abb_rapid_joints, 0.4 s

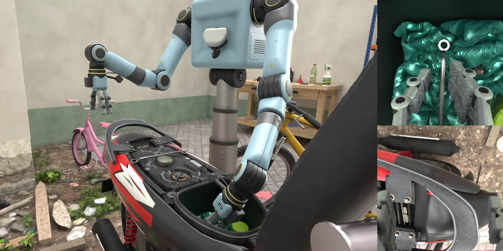R joints 29 0 87 0 -115 0, 515 -241 873, 0 0 -100, 0 -100 0, 104. L joints 24 16 30 52 -60 46, 444 303 586, 14 -47 -87, -97 9 -21, 24. Torso joints 483. Camera 946 731 1057, -68 -70 -22, -72 69 3
T_ROB_R: MoveAbsJ [29.5,0.0,86.8,0.0,-114.9,0.0], vmax, fine, tool0;
T_ROB_R: g_MoveTo 104.0;
T_ROB_L: MoveAbsJ [24.2,15.6,30.1,52.1,-60.0,46.1], vmax, fine, tool0;
T_ROB_L: g_MoveTo 24.4;
Set_torso [482.9];

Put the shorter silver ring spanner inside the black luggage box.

T_ROB_R: MoveAbsJ [29.4,0.0,86.9,0.0,-114.9,0.0], vmax, fine, tool0;
T_ROB_L: MoveAbsJ [21.9,16.0,35.3,51.6,-61.9,48.8], vmax, fine, tool0;
